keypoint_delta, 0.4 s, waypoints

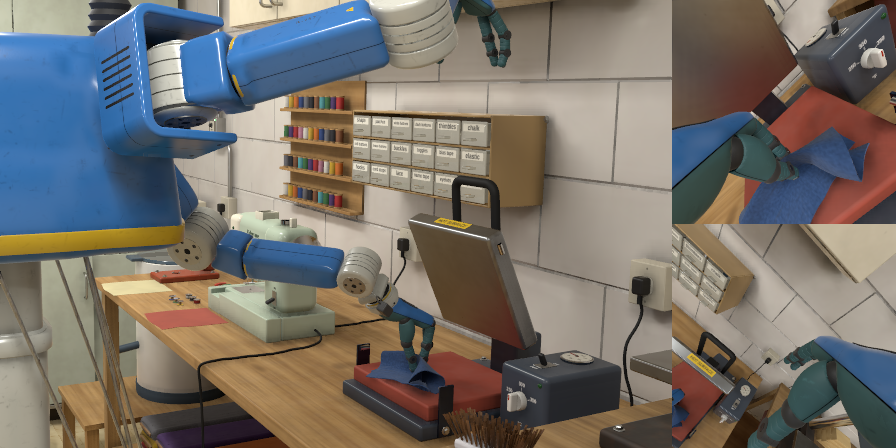R 218 -70 1448, 0 100 0, 88 0 47, 96, tips 15 -12 123, 21 106 124, 4 106 125. L 164 494 1586, 9 100 5, -88 10 -47, 0, tips 15 -39 126, 20 -53 126, 4 -53 128. Camera 1346, 0 14 99, 100 -2 0

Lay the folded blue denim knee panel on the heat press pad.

R500500500 L530504517498501497498501497t501488496i501505498m500502497
